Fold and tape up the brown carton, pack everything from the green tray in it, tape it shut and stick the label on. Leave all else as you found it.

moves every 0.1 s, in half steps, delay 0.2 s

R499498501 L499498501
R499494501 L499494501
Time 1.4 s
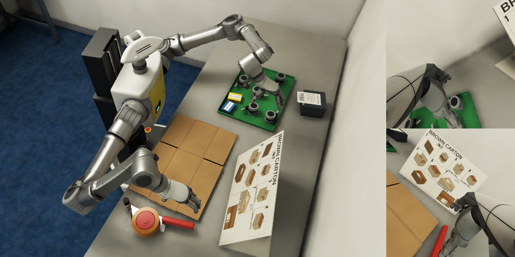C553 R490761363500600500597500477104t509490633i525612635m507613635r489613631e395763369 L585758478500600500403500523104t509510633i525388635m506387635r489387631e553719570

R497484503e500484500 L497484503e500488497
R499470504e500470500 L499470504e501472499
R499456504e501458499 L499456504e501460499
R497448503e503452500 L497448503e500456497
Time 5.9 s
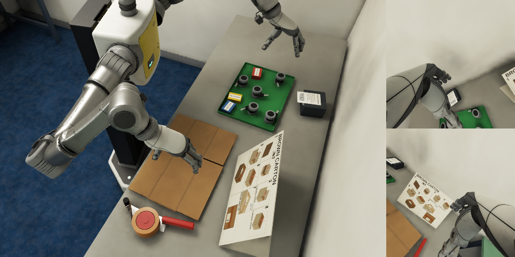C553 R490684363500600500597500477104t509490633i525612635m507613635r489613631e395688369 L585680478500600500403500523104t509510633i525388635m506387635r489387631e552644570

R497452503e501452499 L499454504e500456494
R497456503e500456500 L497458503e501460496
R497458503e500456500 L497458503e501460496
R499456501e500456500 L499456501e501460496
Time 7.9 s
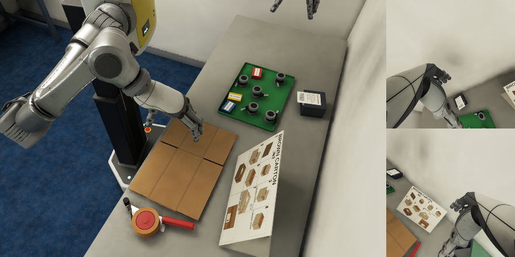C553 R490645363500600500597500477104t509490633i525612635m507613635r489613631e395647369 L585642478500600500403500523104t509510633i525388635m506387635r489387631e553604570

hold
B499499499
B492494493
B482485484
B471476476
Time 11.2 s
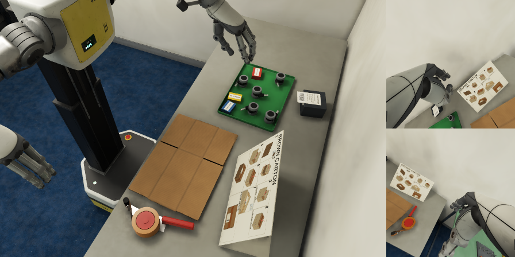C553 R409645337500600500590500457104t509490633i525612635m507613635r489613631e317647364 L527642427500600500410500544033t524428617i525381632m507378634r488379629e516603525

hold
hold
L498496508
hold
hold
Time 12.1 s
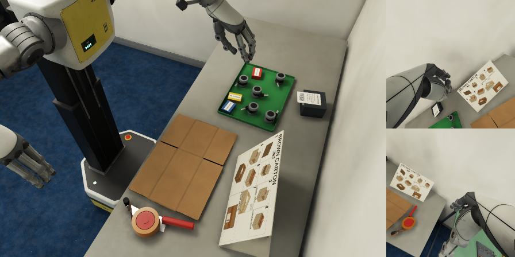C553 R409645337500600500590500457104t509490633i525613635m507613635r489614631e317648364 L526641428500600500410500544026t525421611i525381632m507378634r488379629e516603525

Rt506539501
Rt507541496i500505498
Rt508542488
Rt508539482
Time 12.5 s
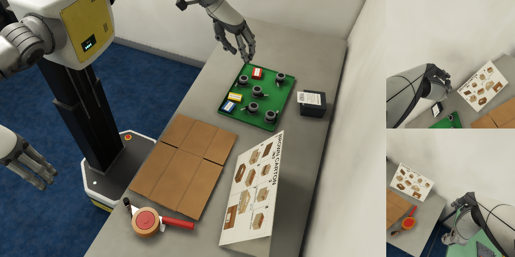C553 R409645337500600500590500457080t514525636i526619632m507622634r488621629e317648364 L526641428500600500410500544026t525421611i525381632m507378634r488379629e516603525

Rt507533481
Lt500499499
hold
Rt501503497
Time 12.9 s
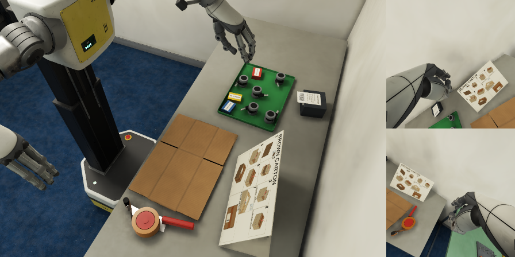C553 R409645337500600500590500457037t523569619i526623630m507622634r488621629e317648364 L526641428500600500410500544026t525421611i525381632m507378634r488379629e515603525

Lt500500499
Lt500500499
hold
R497496505 Lt500500501
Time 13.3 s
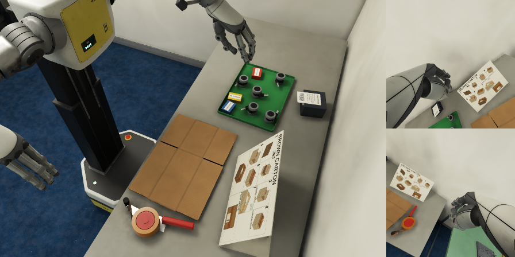C553 R409645337500600500590500457028t525579611i526623630m507622634r488621629e317648364 L526641428500600500410500544025t526420610i525381632m507378634r488379629e516603525

R496496507 Lt500501502
R496496507
Lt500500501
hold
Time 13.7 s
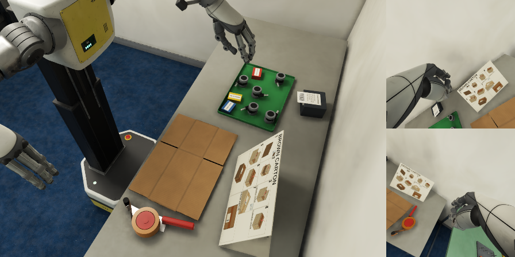C553 R408645337500600500590500457028t525579611i526623630m507622634r488621629e317648364 L526641428500600500410500544026t525421611i525381632m507378634r488379629e516603525

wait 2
L493504501498502503500
L483516497494504510500
L471530491489506519500e511528501
L456540485484506530500e515538506
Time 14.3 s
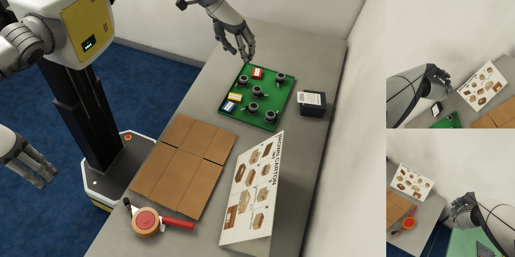C553 R408645337500600500590500457028t525579611i526623630m507622634r488621629e317648364 L526641428500600500410500544026t525421612i525381632m507378634r488379629e516604525

L440546480477506542500e519552511
L425548479473506553500e522566514
Rt500501499 L413542479469506565500e523580520
L405526482464500574500t500500499e523594524
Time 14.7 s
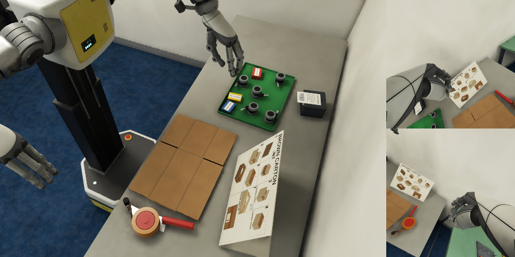C553 R408645337500600500590500457028t525579611i526623630m507622634r488621629e317648364 L516650423478597489414486549026t525421612i525381632m507378634r488379629e519611527

Rt500501499 L406506484461494586500e520604530
L418484491460488597500t500500499e516614541
Rt500499501 L441462499460478606500t500500499e509622546
L474444506462470614500e500626553
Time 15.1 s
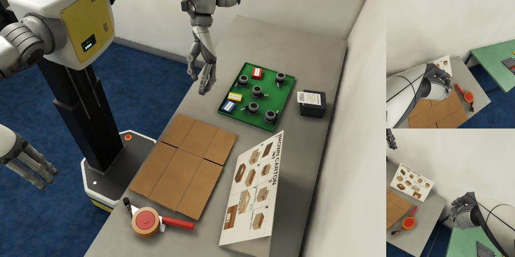C553 R408645337500600500590500457027t526580610i526623630m507622634r488621629e317648364 L494655417432566467430457557026t525421611i526381632m507378634r488379629e524630533

L516438516466464623500t500500501e490630559
L562446528472458629500e480632565
L607468539479452633500t500500501e468632569
L641504551484450635500e458628572
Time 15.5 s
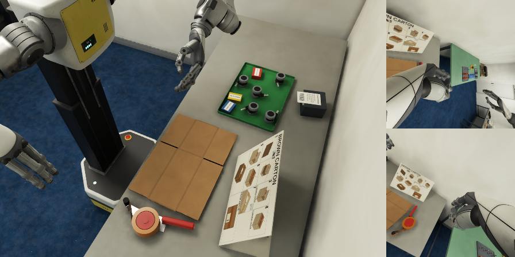C553 R408645337500600500590500457028t525579611i526623630m507622634r488621629e317648364 L487641416419487442467429562026t525421610i526381632m507378634r488379629e524655545

L665552566490446638500e445624575
L669606582500444637500
L654652594504446633500
L626690607509446628500e423596574
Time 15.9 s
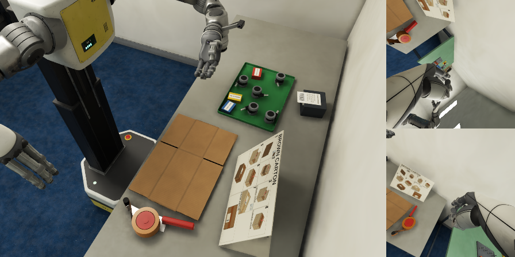C553 R408645337500600500590500457028t525579611i526623630m507622634r488621629e317648364 L519639426492430429517429568026t525421611i526381632m507378634r488379629e516680562

L589718616515448625500e418582574
L542730622520452616500e418568569
L498728623522456608500e418556565
L464714619523462599500e421544559
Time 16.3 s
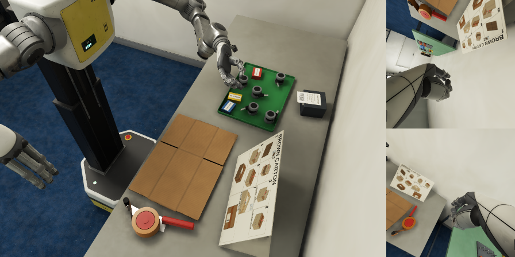C553 R408645337500600500590500457028t525579611i526623630m507622634r488621629e317648364 L551680448573470439546456577026t525421611i526381632m507378634r488379629e500699579

L437692614523466591500e427534553
Rt500500499 L419664604524472580500e435526546
Rt500501499 L412634593524478568500t500500499e444518540
Rt500501499 L415604579521482557500e454512534
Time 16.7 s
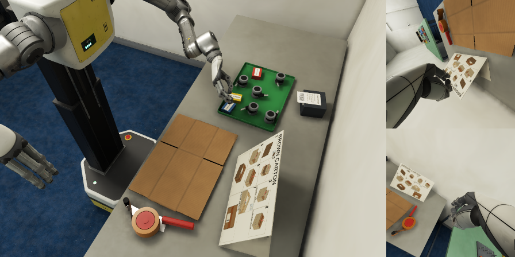C553 R408645337500600500590500457028t525579611i526623630m507622634r488621629e317648364 L548724471586532460548477584026t525421611i526381632m507378634r488379629e482709592

L426576564516486545500e463508525
Rt500499501 L442552548513490535500t500499499e474504518
L460532531508494523500t500500499e486502508
L481514514t500501501
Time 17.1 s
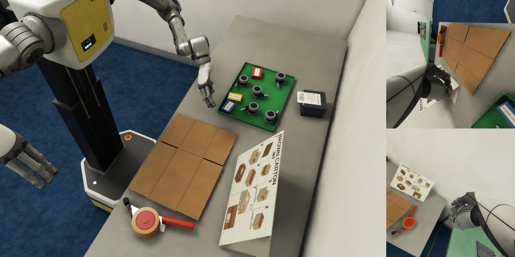C553 R408645337500600500590500457027t526580610i526623630m507622634r488621629e317648364 L527754492563575481543485589026t525421610i526381632m507378634r488379629e471712600

L494504506503498504500
hold
L500498500t500500501
hold
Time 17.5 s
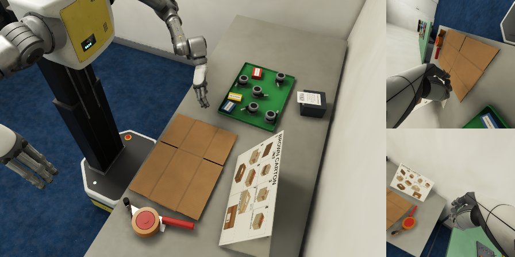C553 R408645337500600500590500457028t525579611i526623630m507622634r488621629e317648364 L521759496556582486542486590026t525421611i526381632m507378634r488379629e469713602

hold
Le497504498
Le476526486
Le455548470
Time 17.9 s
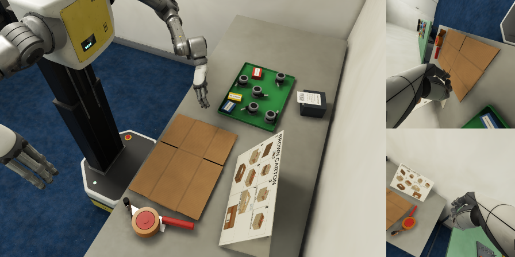C553 R408645337500600500590500457028t525579611i526623630m507622634r488621629e317648364 L522759495555582487542486590026t525421612i526381632m507378634r488379629e469713601

L499498502e443556459
Le442554452
L499498502500500500500e441554445
Rt500501499 Le447548443
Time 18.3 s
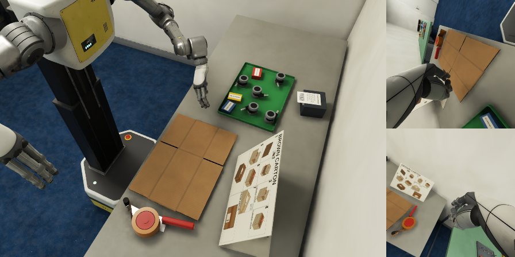C553 R408645337500600500590500457028t525579611i526623630m507622634r488621629e317648364 L522759495555582486542486590026t525421612i526381632m507378634r488379629e461721596

L499500502
Lt500500499
Rt500500499 Le497504494
Lt500499499
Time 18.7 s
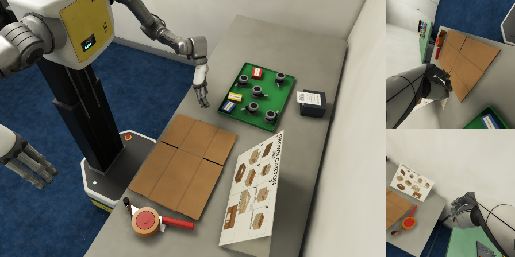C553 R408645337500600500590500457027t525579611i526623630m507622634r488621629e317647364 L521759495555582486543487589026t525421612i526381632m507378634r488379629e451730586

Rt500499501 Lt500499499
hold
Re514518492 Lt500501501
Rt500500501e527532485
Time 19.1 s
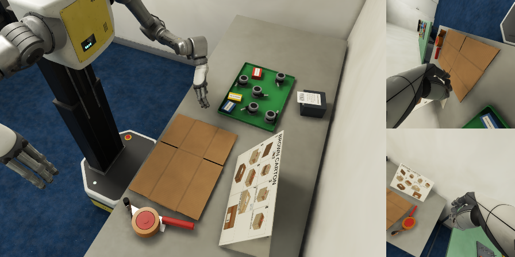C553 R408645337500600500590500457027t525579610i526623630m507622634r488621629e317647364 L522759496555582486542486590025t526420610i526381632m507378634r488379629e450730586

Re536538481
Re535538483
Re537536484
Re536530485
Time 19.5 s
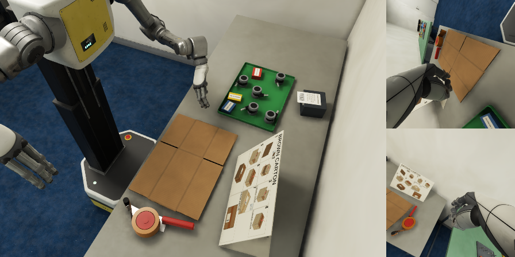C553 R408645337500600500590500456028t525579612i526623630m507622634r488621629e322653361 L521759495555582486542486590026t525421611i526381632m507378634r488379629e450730586

hold
hold
hold
R492546486497488505500e475512516 L497508517498500508500
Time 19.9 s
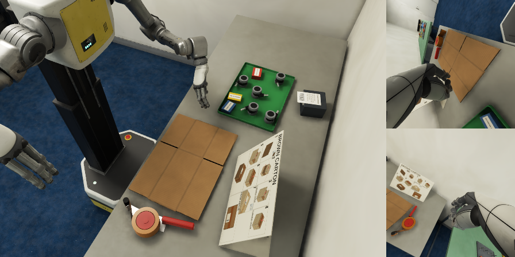C553 R408645337500600500590500456028t525579612i526623630m507622634r488621629e328660358 L522759495555582486542486590026t525421611i526380632m507378634r488379629e450730586

R487596470493474512500e468536525 L495516529498500515500
R488618468491468516500e474550527 L496518532498500520500
R495620476489466517500t500500499 L498516529497502521500
R502622488488462518500 L500514525497502521500
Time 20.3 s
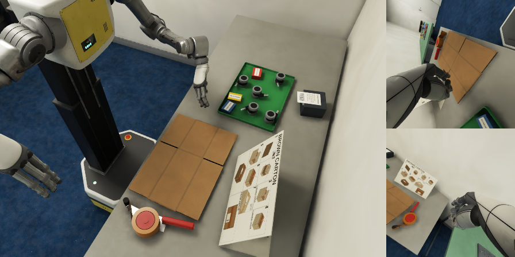C553 R407655334495600498594504465028t525579612i526623630m507622634r488621629e324663361 L521761498551585486543489590026t525421611i526380632m507378634r488379629e450729588

R511620501489460519500t500501499 L498514524497500521500t500499499
R517616514488458521500t500501499 L499514522497500521500
R524616523487458520500 L499518522499500522500
R531612531488458518500t500499501 L499520518499500522500t500500499
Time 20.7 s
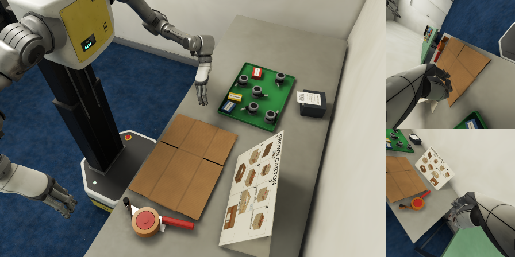C553 R407682329483598487598516492028t525579611i526623630m507622634r488621629e322672365 L520764503536592484545498589026t525421611i526380632m507378634r488379629e454726592

R536606538488456518500 L501522514497500521500
R540602543487456520500e530514487 L501524510498500520500t500501501
R547598547488456521500e540518481 L501528507498502520500
R552594551489458519500e553522479 L501536507498502520500
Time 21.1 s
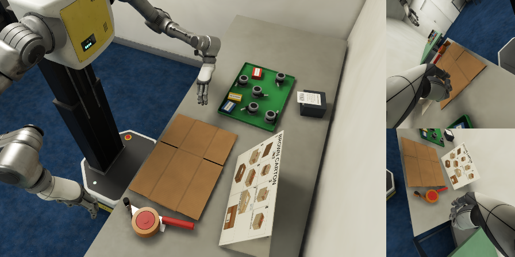C553 R413708334475592471592532521028t525579611i526623630m507622634r488621629e323675365 L519769507521596482544507589026t526420610i526380632m507378634r488379629e457725593

R556588556488458518500e565532481 L502540505498500515500t500500501
R562584562488458518500e578548486 L499544502
R566582566490458517500e589558492 L497544501
R571580567492458518500e596564500 L498540503500500500500
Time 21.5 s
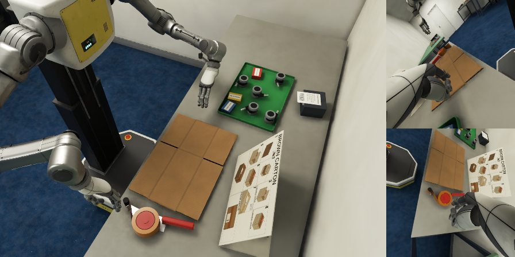C553 R424729344472584454575549545028t525579611i526623630m507622634r488621629e335680361 L519777508507598481544514589026t525421611i526380632m507378634r488379629e461725590

R572578568490460517500e603566509 L499534502
R572580565491464516500e598564518 L499530502
R564586558492468514500 L499528502
R542594539494476510500 L499522502
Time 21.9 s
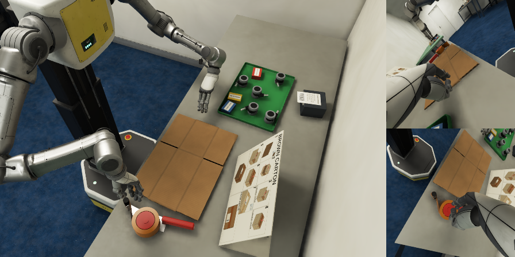C553 R440747357476576440549563560028t525579611i526623630m507622634r488621629e356694361 L519786508506598481544514589026t525421612i526380632m507378634r488379629e460726587

R520600522497484505500 L497520501
R504590509t500501499 L497518501
R496572503 L497516501t500500499
R493556501501500498500 L497516501
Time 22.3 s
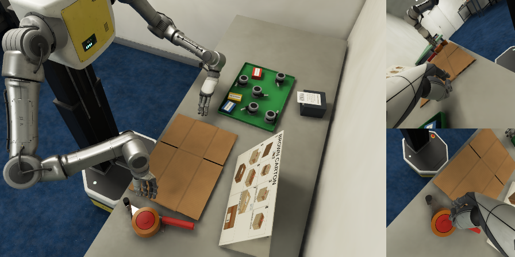C553 R450765365481571432532570564028t525579611i526623630m507622634r488621629e371705367 L519792508506598481544514589026t525421612i526380632m507378634r488379629e460727585

R496544500t500500499 L497516501
R497524501 L500510500t500499499
R497506501t500499501
hold
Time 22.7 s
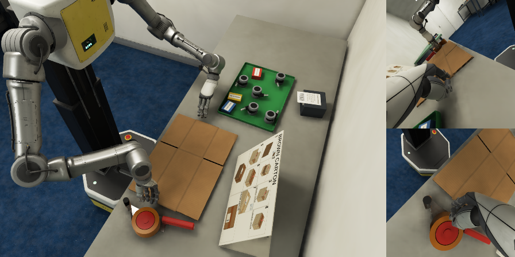C553 R450781366482571432531570564027t526580610i526623630m507622634r488621629e371710371 L519796508506598481544514589026t525421611i526380632m507378634r488379629e460728584

Lt500501501
hold
hold
R498498499
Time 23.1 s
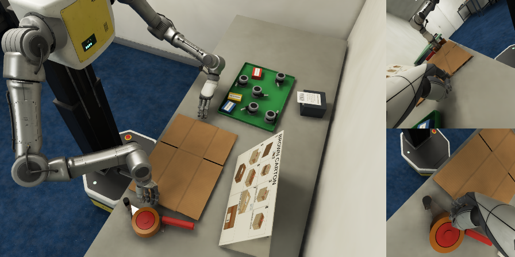C553 R450782366482571432531570565028t525579611i526623630m507622634r488621629e371710371 L519797508506598481544514589026t525421610i526380632m507378634r488379629e460728583

R499498497 L498498499
hold
hold
hold
R499502502 L499502502
